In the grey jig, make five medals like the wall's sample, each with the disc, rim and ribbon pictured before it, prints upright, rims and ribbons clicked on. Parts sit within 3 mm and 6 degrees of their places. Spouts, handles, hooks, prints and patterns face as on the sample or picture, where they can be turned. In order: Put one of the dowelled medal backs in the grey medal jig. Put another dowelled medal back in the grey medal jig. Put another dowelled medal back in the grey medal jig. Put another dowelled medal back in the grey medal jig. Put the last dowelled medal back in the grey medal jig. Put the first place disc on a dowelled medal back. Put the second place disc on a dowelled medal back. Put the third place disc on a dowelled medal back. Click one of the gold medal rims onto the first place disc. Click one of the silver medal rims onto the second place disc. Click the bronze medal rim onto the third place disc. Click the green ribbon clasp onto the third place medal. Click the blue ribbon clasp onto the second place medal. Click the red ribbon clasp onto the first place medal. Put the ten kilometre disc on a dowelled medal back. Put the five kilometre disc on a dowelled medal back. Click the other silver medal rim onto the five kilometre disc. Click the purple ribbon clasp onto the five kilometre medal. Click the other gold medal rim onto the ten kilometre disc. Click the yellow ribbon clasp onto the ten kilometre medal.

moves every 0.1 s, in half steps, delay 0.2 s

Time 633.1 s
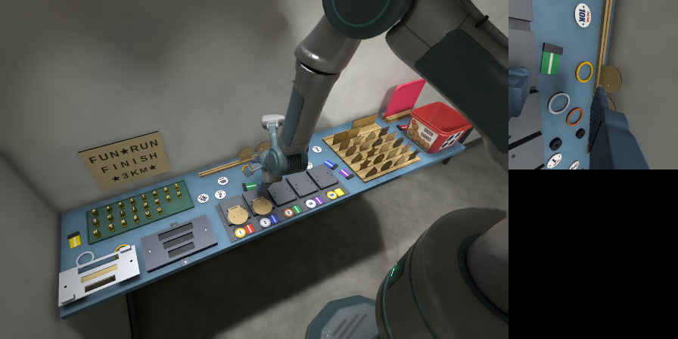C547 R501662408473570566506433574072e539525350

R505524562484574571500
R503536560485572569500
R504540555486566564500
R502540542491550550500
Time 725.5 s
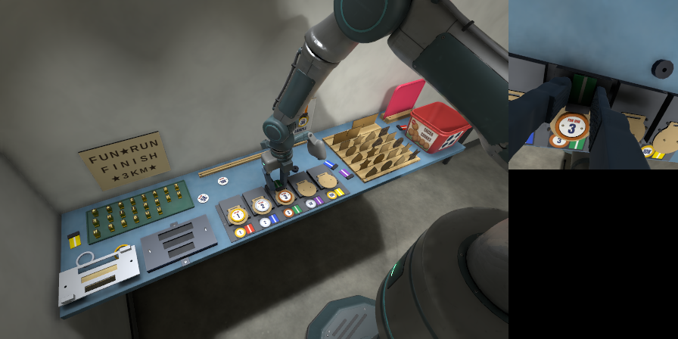C547 R522680397509600504591490540029e546531361

R502498499
R502498499500498500500
hold
hold
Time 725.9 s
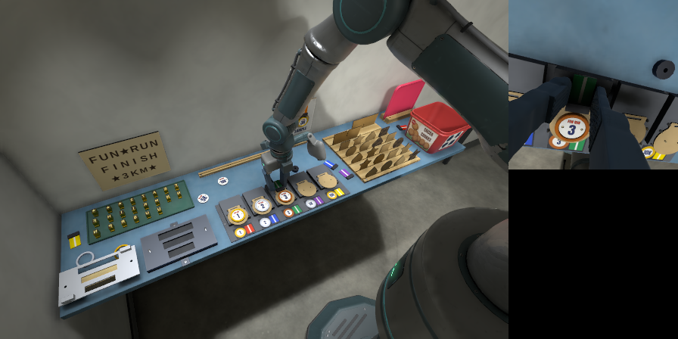C547 R522680397509600504591490540029e546532362

R502498499501500502510
hold
hold
hold
hold
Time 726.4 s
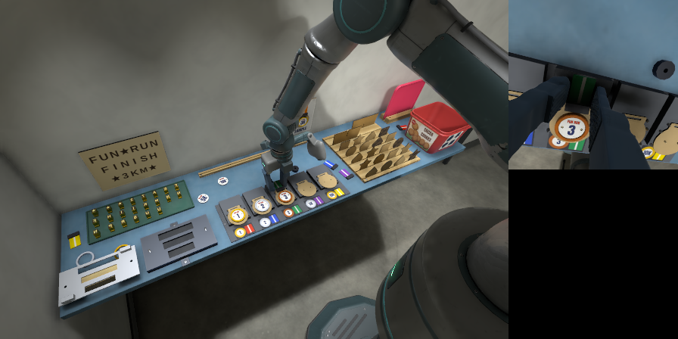C547 R523680397509600504591490541038e546531362

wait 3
R502496499
R503490500
R507484502500502500500
R515476506500512497500
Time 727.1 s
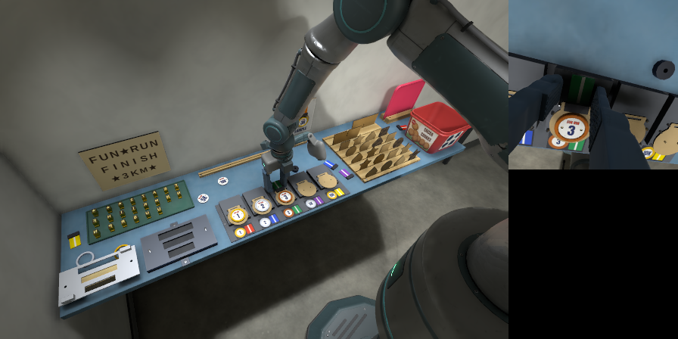C547 R523680397509600504591490541039e546531362

R527474512504526495500
R547478522507546492500
R566484530510566490500
R578490539516578488500
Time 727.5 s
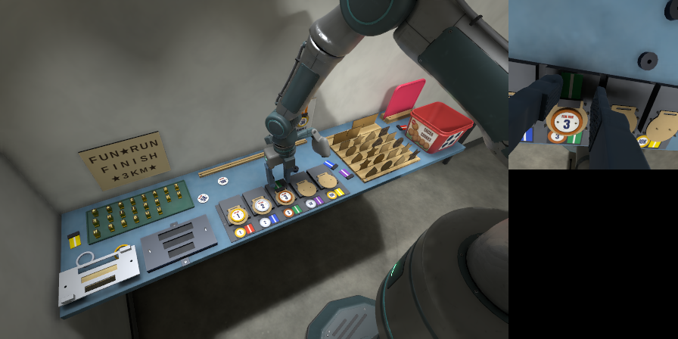C547 R526676399511599504595488529039e548528361

R582496541519582485500
R583498540522582486500
R583498540525582486500
R584496541527580487500
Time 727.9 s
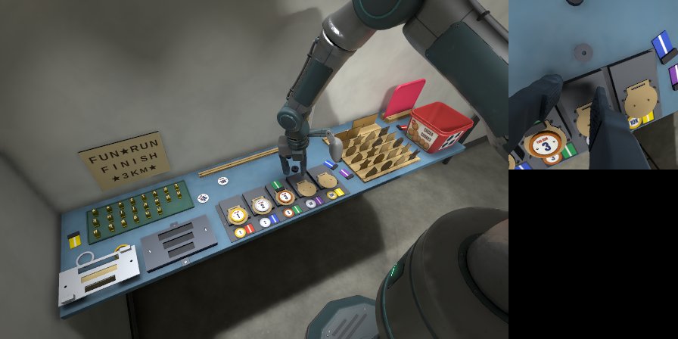C547 R542675407522597506595480475039e554528365

R582496541530580487500
R582498541534580489500
R580500539537576489500
R572508535536568490500
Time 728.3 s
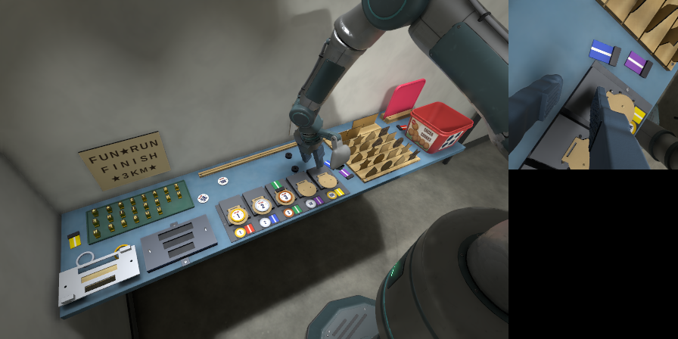C547 R558675416534594508564483425039e560530371

R560516529531556491500
R538522516521536494500
R518518507512518496500
R504510499
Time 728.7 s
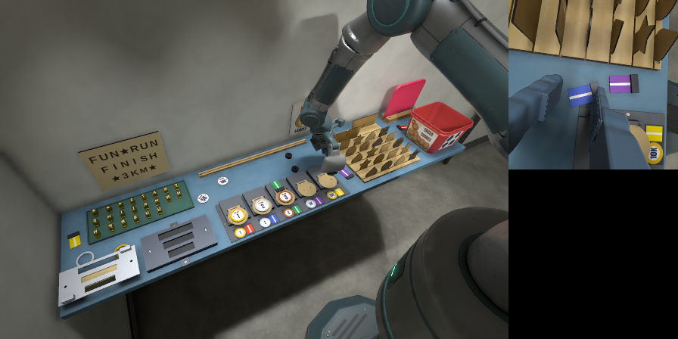C547 R572677423544589511524501403039e564535375

hold
hold
hold
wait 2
R499496498
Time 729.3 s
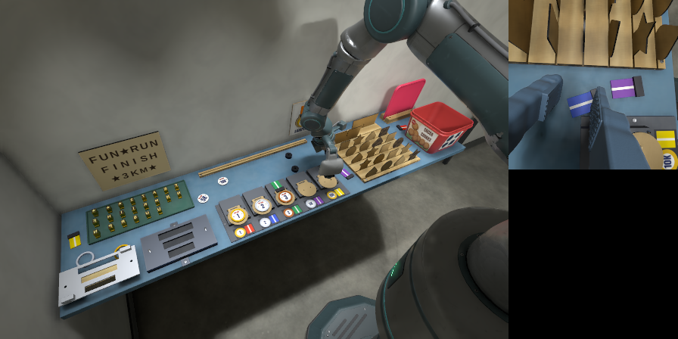C547 R573679423545588512519503402039e564538377

R498496497
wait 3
R500500510
R499504521
R497510522
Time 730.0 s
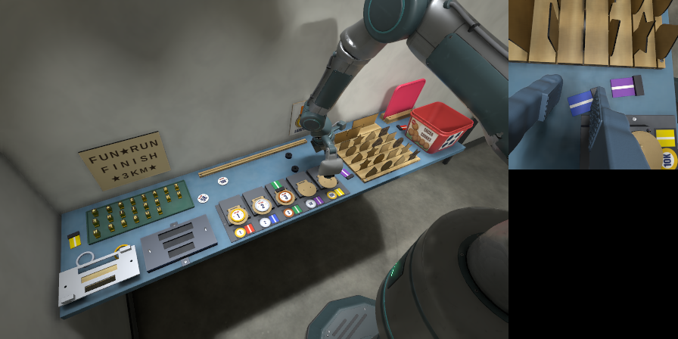C547 R573679423545588512520503402039e564538377

R497514512
R498512504
R500510500
R499506498
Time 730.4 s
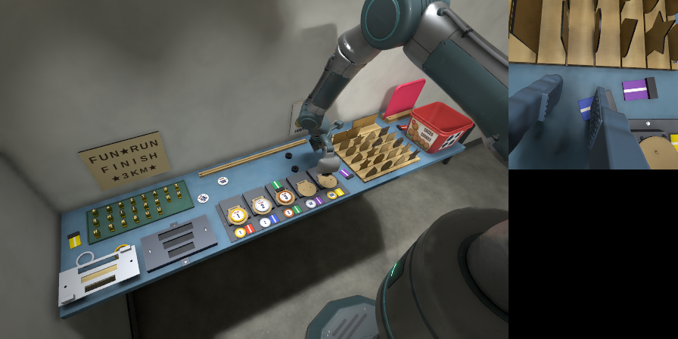C547 R572682427545588512519503402039e564541378

R498502501
R493502510
R487502520
R482502526
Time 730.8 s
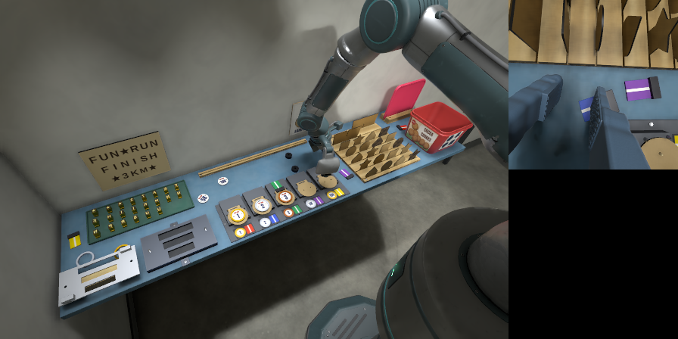C547 R572683428546588512519503402039e564543378

R482502529
R480502530
R481502527
R488502517501500502500
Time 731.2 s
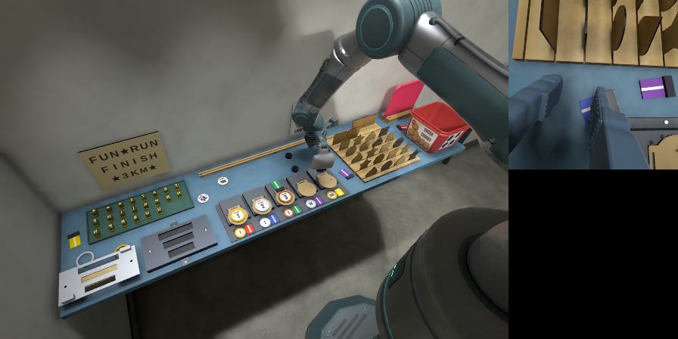C547 R569683433546588512519503402039e564546379

hold
R500502500
hold
hold
R500494500
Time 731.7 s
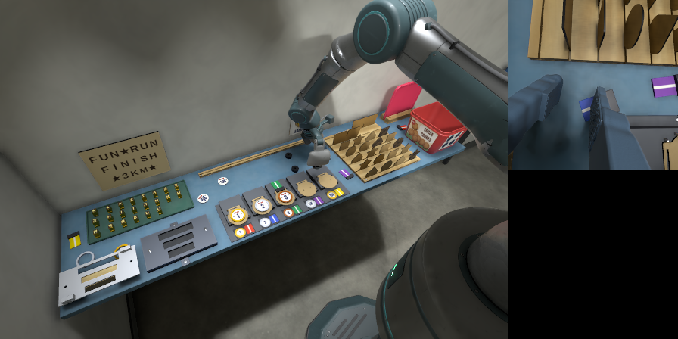C547 R566683437545588512519503402039e563549379

R500484500501502502500
R499478498502508506500
R496476498501518512500
R490484497503536523500
R486490498504550535500
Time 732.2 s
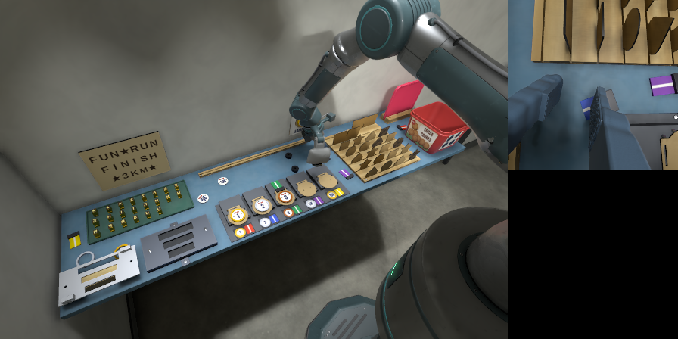C547 R566680437543590511516504401039e564546379

R485494494503562540500
R486494491502566542500
R485496484500568540500
R489496479498568537500
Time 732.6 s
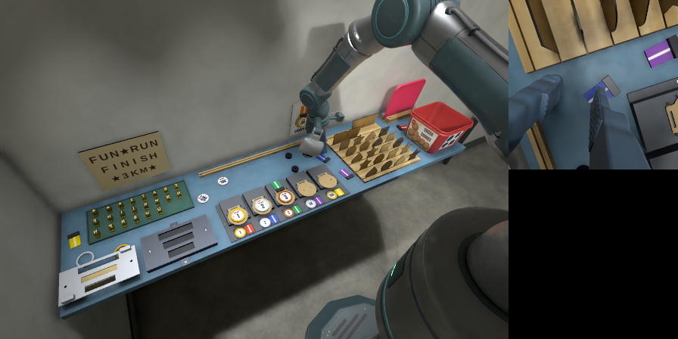C547 R564679436524597500478505403039e570542381

R493496475497562530500
R498500474498552524500
R499502478497534515500
R501502489499518508500
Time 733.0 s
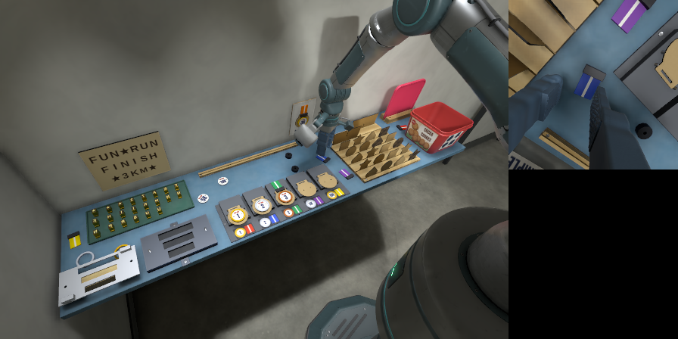C547 R562679432497600494435494425039e580537383

R499500496500506503500
hold
hold
R499510496
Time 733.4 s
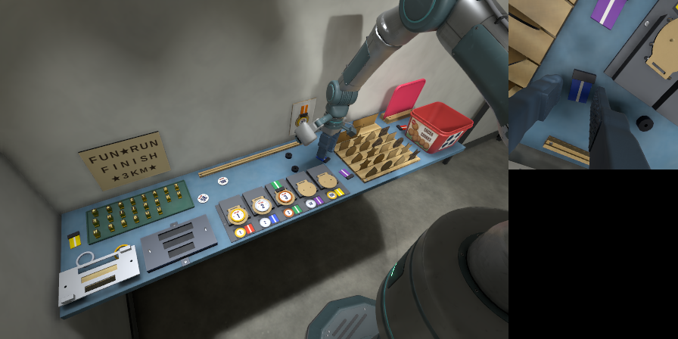C547 R562680431493600494429490430039e582537383

R498524497
R498528497
R499520498
R500508497
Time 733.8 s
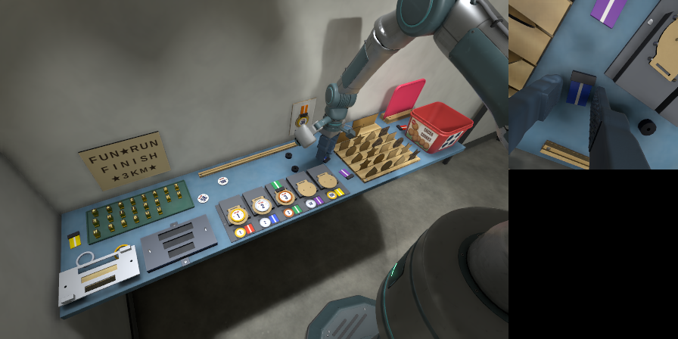C547 R561683430493600494429490430039e582539384

R500500497500500500500
hold
hold
hold
R500498497500500500484
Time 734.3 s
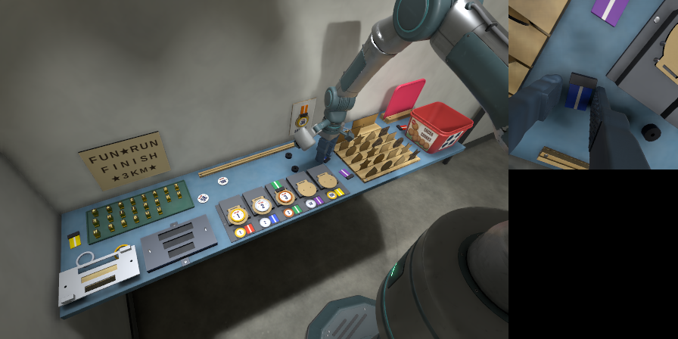C547 R561685430493600493429490430039e581541384

hold
hold
hold
hold
R499496498500500500493
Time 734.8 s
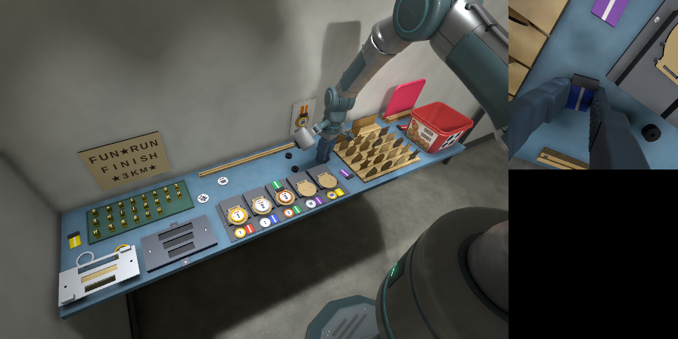C547 R561685430493600493429490430029e581541384

R499496498500500500504
hold
R500498497
hold
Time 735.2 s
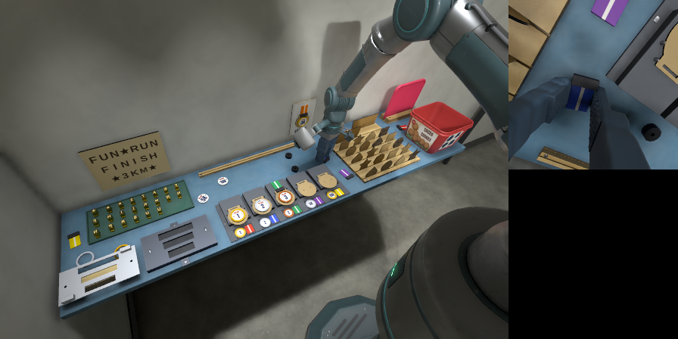C547 R561685430493600493429490430029e581541384

hold
R500488497
R500478497
R499468498
R498464497
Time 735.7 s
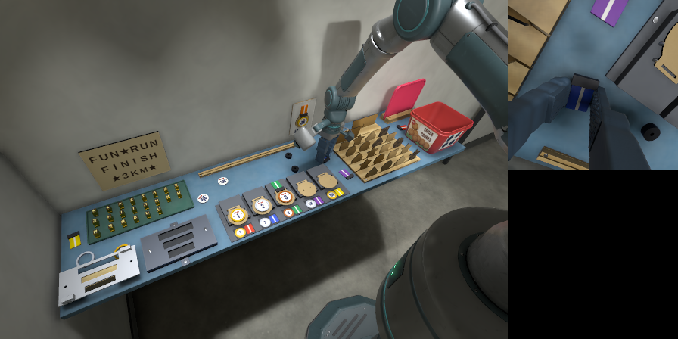C547 R561684430493600493429490430029e581541384

R489458489
R475454474497504500500
R445462449496508498500
R421480427495512496500
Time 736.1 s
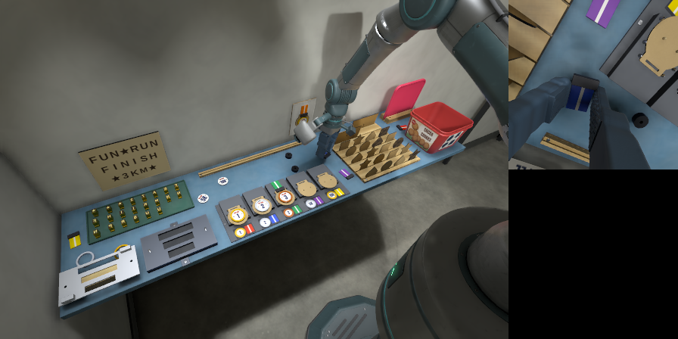C547 R560677429493600493429490430029e581535382

R403492416494514495500
R400496415495516496500
R398496417498518497500
R398496419499518498500
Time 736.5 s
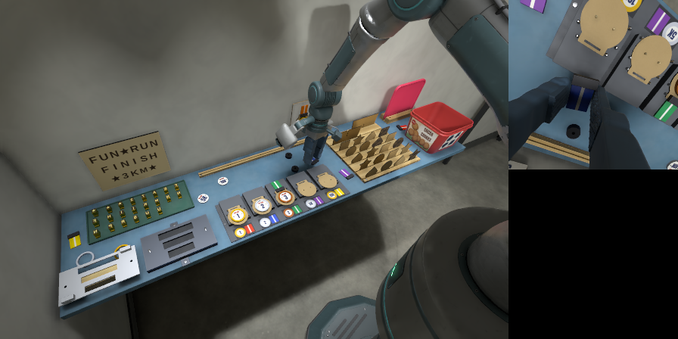C547 R544673415495599490423490437029e571529376

R394496425502516499500
R392498429503516500500
R389500431505516504500
R387502435504516505500
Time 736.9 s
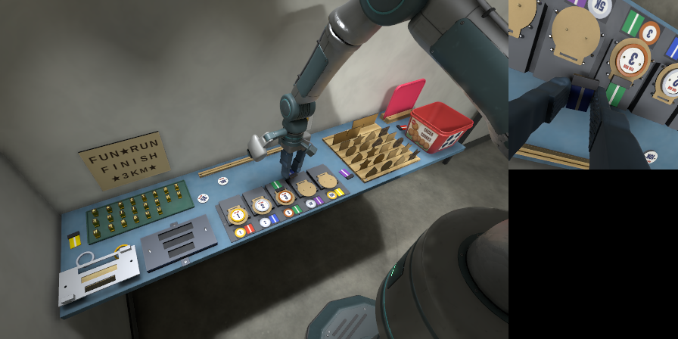C547 R520673397496600492415492448029e553527364

R395508442505514506500
R411516452503510508500
R444518470502506506500
R475514487
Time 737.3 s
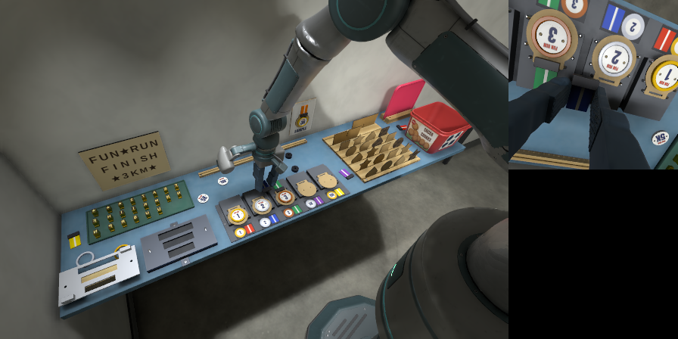C547 R501675387493600495410492456029e543528357

R493506498
hold
R503498500
hold
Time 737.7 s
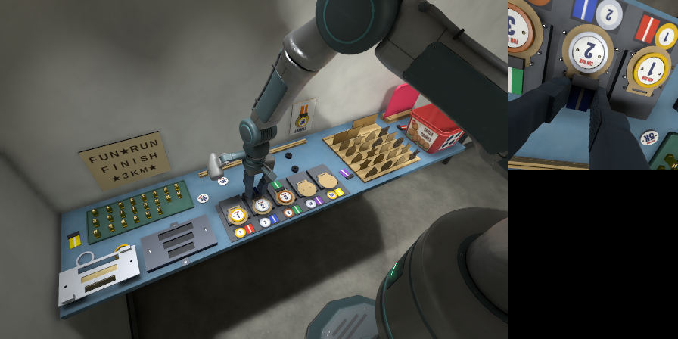C547 R496678384491600495410490458029e538532354

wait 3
R503498500
hold
hold
R503496500
hold
hold
R503502500500498500500
R504508502500496500500
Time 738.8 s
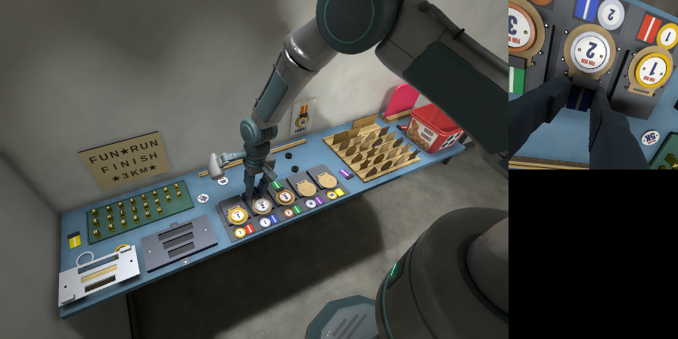C547 R496678384491600495410490458029e539532354

R506510501500496500500
R503508500
R502508499
R502508499
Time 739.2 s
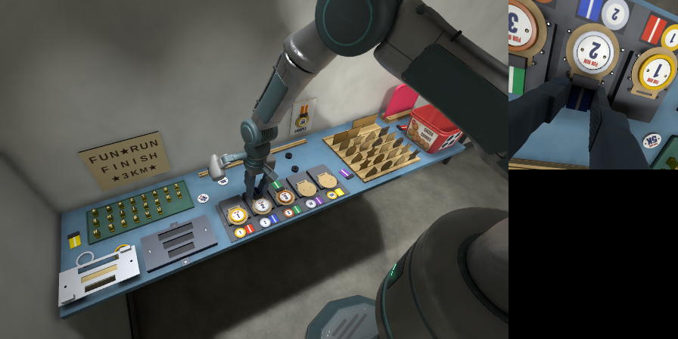C547 R497679384491600495411490456029e538533355

R502502499
R500496497
hold
hold
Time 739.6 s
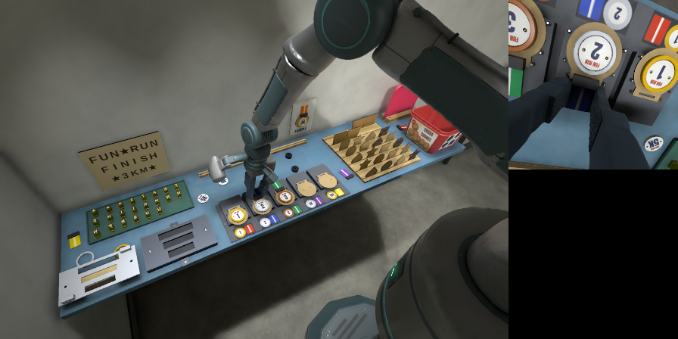C547 R497680384491600495411490456029e538534355

hold
R502500499
R502502499
R502506499
R502508499
hold
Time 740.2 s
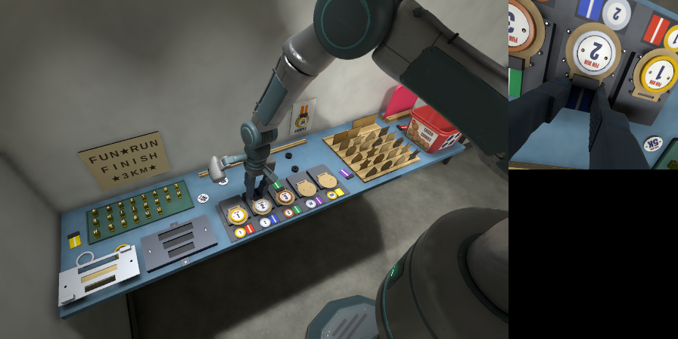C547 R496680384491600495411490456029e538534355

hold
R502502499
R502496499
hold
hold
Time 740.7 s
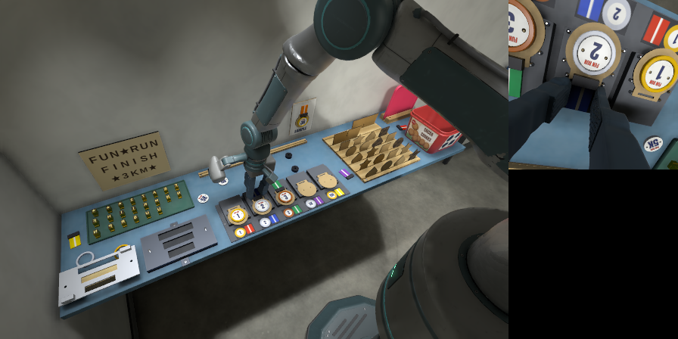C547 R496680384492600495411490456029e538534355

hold
R502496499501500502510
R502496499501500502507
hold
hold
